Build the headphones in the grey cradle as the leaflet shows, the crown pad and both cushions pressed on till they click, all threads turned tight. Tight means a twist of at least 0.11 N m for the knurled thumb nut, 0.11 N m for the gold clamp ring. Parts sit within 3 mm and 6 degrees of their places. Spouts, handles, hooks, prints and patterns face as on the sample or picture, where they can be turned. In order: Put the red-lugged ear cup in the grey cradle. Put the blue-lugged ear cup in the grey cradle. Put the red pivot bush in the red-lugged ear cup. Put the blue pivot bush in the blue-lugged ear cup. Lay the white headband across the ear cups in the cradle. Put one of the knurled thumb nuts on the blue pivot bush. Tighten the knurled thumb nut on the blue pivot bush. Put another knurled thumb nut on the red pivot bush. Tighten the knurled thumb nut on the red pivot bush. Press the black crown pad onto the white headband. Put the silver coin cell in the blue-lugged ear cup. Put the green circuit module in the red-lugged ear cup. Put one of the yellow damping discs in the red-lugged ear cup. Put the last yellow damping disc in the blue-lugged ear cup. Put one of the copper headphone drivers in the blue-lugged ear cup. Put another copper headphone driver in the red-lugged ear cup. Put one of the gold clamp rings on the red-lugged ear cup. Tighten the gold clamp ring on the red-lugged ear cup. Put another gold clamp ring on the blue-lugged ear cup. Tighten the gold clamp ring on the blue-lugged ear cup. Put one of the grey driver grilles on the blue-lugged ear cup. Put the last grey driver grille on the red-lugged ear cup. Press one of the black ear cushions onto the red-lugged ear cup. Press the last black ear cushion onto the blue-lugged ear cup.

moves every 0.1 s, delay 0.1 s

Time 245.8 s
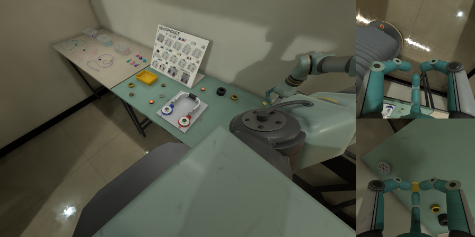C555 R629626362501600500401501511019t500482632i515509632m486508632e622534302 L382597226500600500404500472022t500519633i517490632m483491633e374553158 E459555

R430486490500496501500e498487496
R424499489499496501500e497494505
R422504488500497500500e496498511
R422506488500496500500e494504519
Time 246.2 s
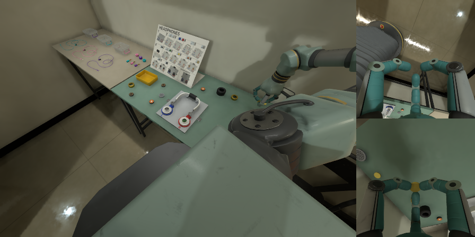C555 R606621359501600500400501506019t500482632i515509632m486508632e621528299 L382597226500600500404500472022t500519633i517490632m483491633e374554158 E459555

R422506488500496501500m503498498e493509524
R422506488500496501500e491515530
R423506488500496501500
R422506488500496500500t500502499
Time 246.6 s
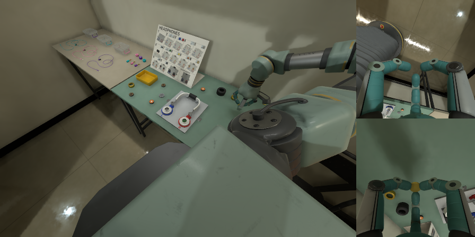C555 R579624355501600500400501501019t500482632i515509632m486508632e619530307 L382597226500600500404500472022t500519633i517490632m483491633e374553158 E459555

R422506488500496500500
R422506488500496501500
R423506488500496501500
R423506488500496501500
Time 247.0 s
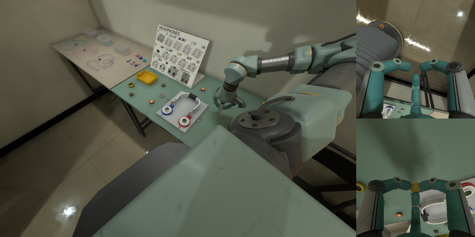C555 R553626351501600500400501496019t500481632i514508632m486508632e613539322 L382597226500600500404500472022t500519633i517490632m483491633e374553158 E459555

R423506487500496500500
R424506487500497501500
R427505487500497501500
R438504488500497501500e443538536
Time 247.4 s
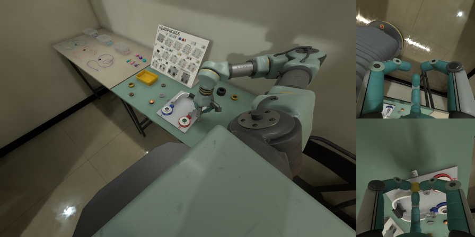C555 R526629347500600500400500492019t500481632i514508632m486508632e598556339 L382597226500600500404500472022t500519633i517490632m483491633e374553158 E459555

R451503489500497500500
R467502490
R480501491i497496497
R490500494
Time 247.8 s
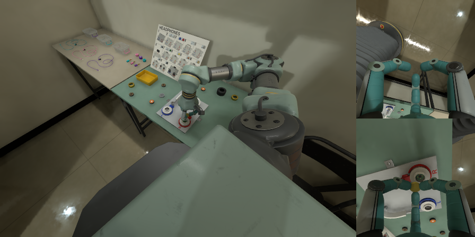C555 R510630343500600500401500489019t500481632i514508632m486508632e581567350 L382597226500600500404500472022t500519633i517490632m483491633e375553157 E459555

hold
Ri497497498m501499500
Rt500502499i498499498m500499500
hold
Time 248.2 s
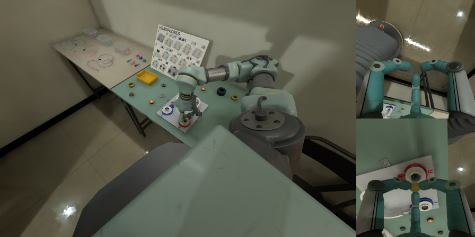C555 R508630342500600500401500489019t500481632i515507632m485508632e578569351 L382597226500600500404500472022t500519633i517490632m483491633e375553157 E459555

Rm501499499
hold
hold
hold
hold
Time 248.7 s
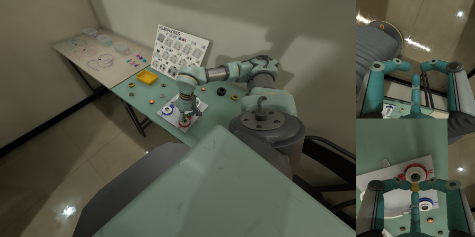C555 R508630342500600499401500489019t500481632i515507631m485508632e578569351 L382597226500600500404500472022t500519633i517490632m483491633e375553157 E459555

Rm502498498
hold
Rt500503498i497498499m503498498
hold
hold
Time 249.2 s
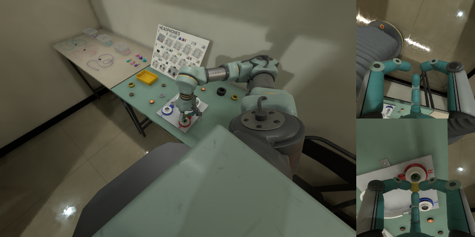C555 R508630342500600499401500489019t500481632i515507631m485508632e578569351 L382597226500600500404500472022t500519633i517490632m483491633e375553157 E459555

hold
hold
R501499500
Rt500504498
Rm504497498
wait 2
